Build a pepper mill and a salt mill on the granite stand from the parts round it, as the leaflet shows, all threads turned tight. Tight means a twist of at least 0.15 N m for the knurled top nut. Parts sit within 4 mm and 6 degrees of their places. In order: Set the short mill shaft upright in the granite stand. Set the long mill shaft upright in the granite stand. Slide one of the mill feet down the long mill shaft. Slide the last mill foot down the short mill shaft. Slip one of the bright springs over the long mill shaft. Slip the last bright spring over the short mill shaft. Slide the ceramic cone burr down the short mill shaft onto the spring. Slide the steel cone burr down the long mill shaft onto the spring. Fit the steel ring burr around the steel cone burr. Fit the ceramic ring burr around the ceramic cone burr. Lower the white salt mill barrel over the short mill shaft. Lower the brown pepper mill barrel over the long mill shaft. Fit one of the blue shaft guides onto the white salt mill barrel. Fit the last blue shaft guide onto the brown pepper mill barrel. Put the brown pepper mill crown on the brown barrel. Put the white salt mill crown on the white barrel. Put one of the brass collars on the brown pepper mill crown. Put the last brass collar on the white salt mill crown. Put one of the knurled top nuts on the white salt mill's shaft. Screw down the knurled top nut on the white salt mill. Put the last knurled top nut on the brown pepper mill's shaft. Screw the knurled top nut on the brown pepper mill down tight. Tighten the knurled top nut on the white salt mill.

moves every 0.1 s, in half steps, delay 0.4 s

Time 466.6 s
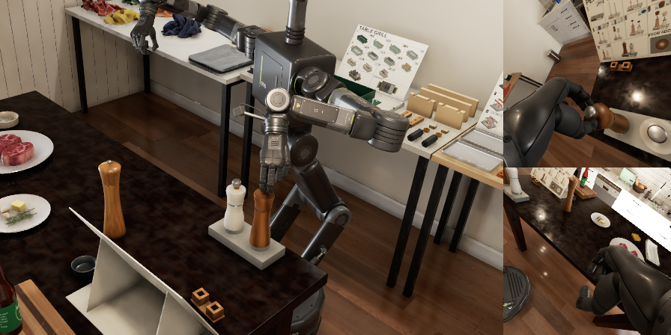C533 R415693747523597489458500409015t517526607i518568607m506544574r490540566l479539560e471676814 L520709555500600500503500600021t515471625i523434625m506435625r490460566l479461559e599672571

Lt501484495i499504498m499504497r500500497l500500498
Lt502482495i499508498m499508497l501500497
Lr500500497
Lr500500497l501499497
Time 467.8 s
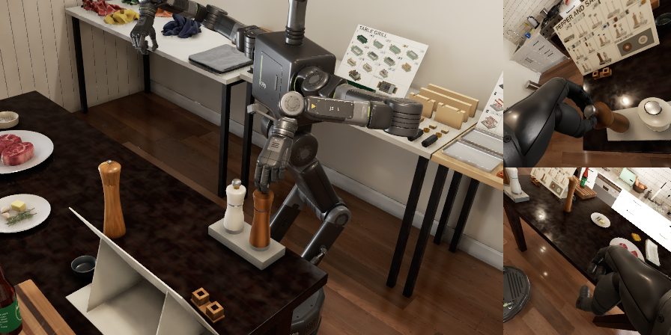C533 R415693747523597489458500409015t517526607i518568607m506544574r490540566l479539560e471676814 L520709555501600500548500588016t516468624i524435625m506438624r490460559l479460553e609664578

L497500499501590502500t500485495r500498499l500499499
L497498499500596500500
L497500499500602500500
L497500499500608500500
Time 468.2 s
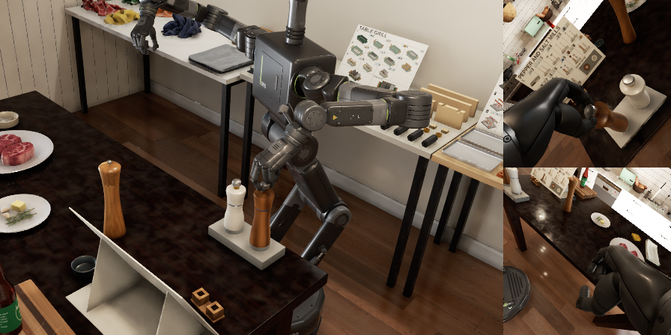C533 R415693747523597489458500409015t517526607i518568607m506544574r490540566l479539560e471676814 L521709555500600499595500532016t516468624i524435625m506438624r490459556l478459551e618663585

L497500499500608500500
L497498499500608500500
L498500501500604500500
L500500500499574498500
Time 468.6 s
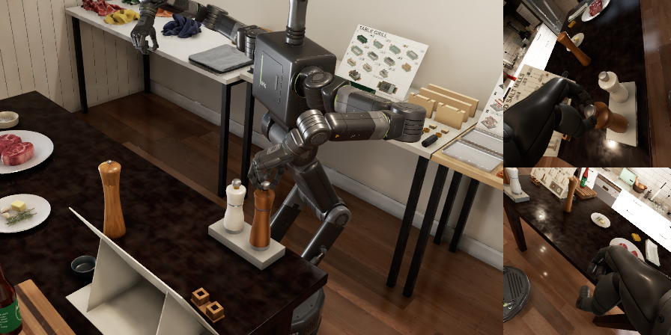C533 R415693747523597489458500409015t517526607i518568607m506544574r490540566l479539560e471676814 L521709555500600500596500473016t516468624i524435625m506438624r490457556l478459551e613668580

L500498500499536498500
hold
hold
hold
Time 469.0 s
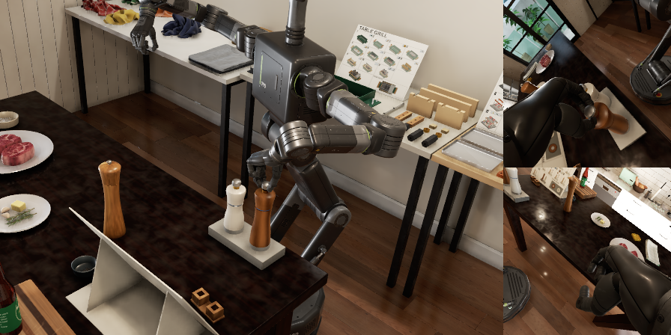C533 R415693747523597489458500409015t517526607i518568607m506544574r490540566l479539560e471676814 L520709555499600501550501414016t516468624i524435625m506438624r490457556l478459551e594676569

hold
hold
hold
L501498502
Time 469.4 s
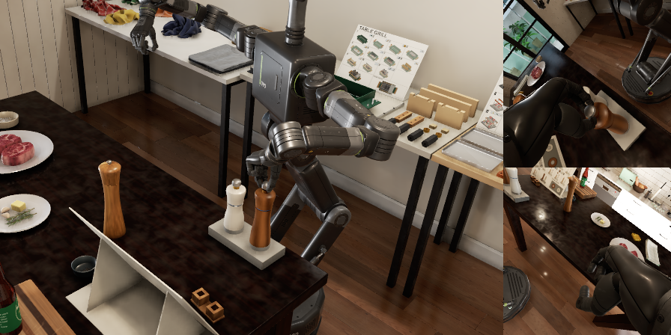C533 R415693747523597489458500409015t517526607i518568607m506544574r490540566l479539560e471676814 L520709555500600500547500412016t516468624i524435625m506438624r490457556l478459551e593676568

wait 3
Lt499491498i499505499m500503499
Lt500498500i500501500m500501500
Lt500501500i500499500m500499500
Lt500501500i500499500m500499500
Lt500502500i500498500m500498500
Lt500502500i500497500m500497500
Lt500504500i500496500m500495500
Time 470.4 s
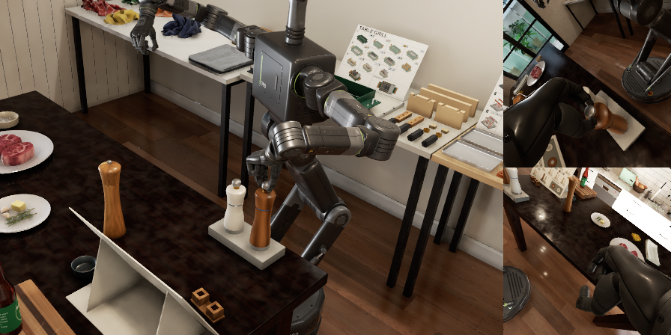C533 R415693747523597489458500409015t517526607i518568607m506544574r490540566l479539560e471676814 L521709555500600500547500412020t516470624i524433625m506437625r490457556l478459551e593676568

Li500499500
Li500501500m500499500
Lt500502500m500499500r500501502l500501501
L498498501t500502500r500502506l501502505
Li500499500m500498500r500501504l500501504
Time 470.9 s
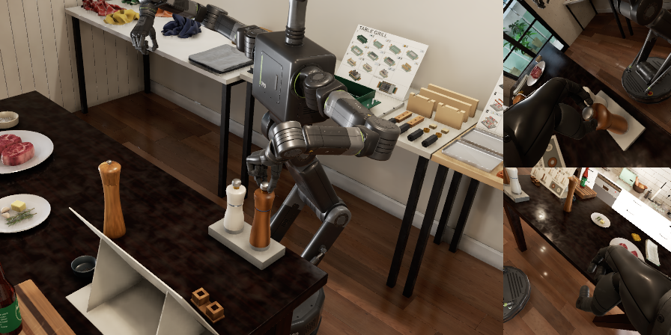C533 R415693747523597489458500409015t517526607i518568607m506544574r490540566l479539560e471676814 L521709555500600500547500412028t515473625i524430625m506432625r490457556l478459551e593676568

L498496501500484500500i500499500r500503504l500500504
L498496501500446500500r500502504l500501504
L501498502500412500500l501501504
L503498501500396500500e587474548
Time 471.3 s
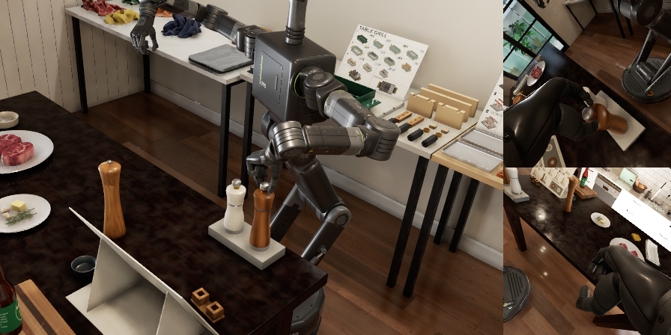C533 R415693747523597489458500409015t517526607i518568607m506544574r490540566l479539560e471676814 L521709555500600500547500412029t515475624i524431625m506431625r490459560l478460554e593676568

L503498501500392500500r500499502
L499498503499392503500
L498500501499394503500
L496498501501400502500
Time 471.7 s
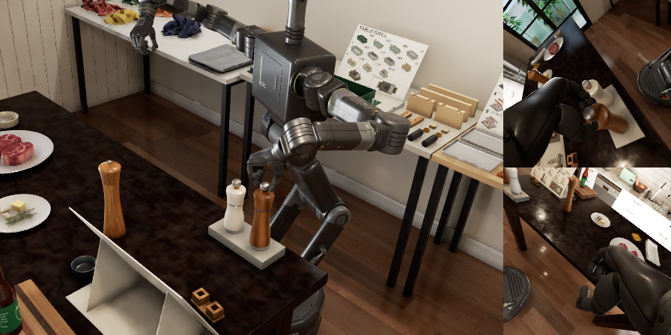C533 R415693747523597489458500409015t517526607i518568607m506544574r490540566l479539560e471676814 L520709555500600500579500439031t515476624i524430625m506430625r490461564l479461559e601673572

L496498501501408502500
L496498499500412500500e508476512
L497498499500412500500
L497500499500408500500
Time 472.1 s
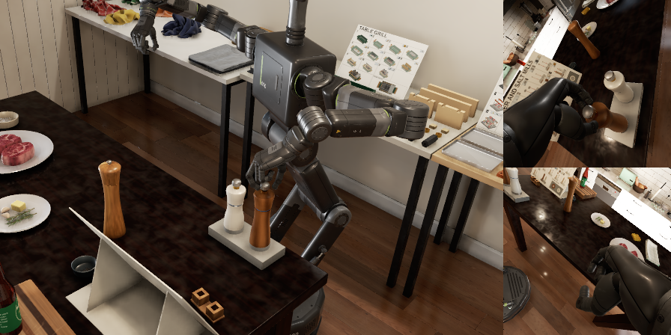C533 R415693747523597489458500409015t517526607i518568607m506544574r490540566l479539560e471676814 L521709555500600500600500508031t515476624i524430625m506430625r490460566l479461559e615667582

L497500499500400500500e456514460
L497500497500394500500
L497498497500392500500
L497500497500414500500
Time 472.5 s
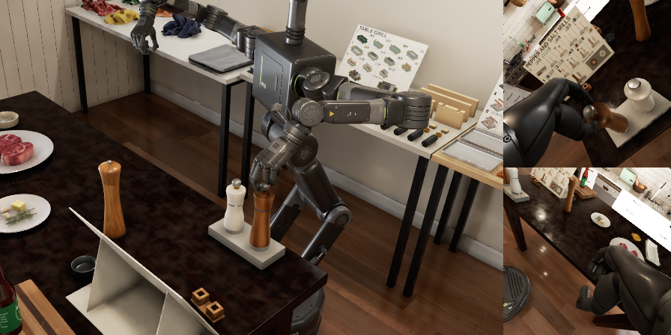C533 R415693747523597489458500409015t517526607i518568607m506544574r490540566l479539560e471676814 L521708556500600500570500571031t515476624i524430625m506430625r490460566l479461559e616661584

L497500499500454500500
hold
hold
Lt500495500i500505500m501504500
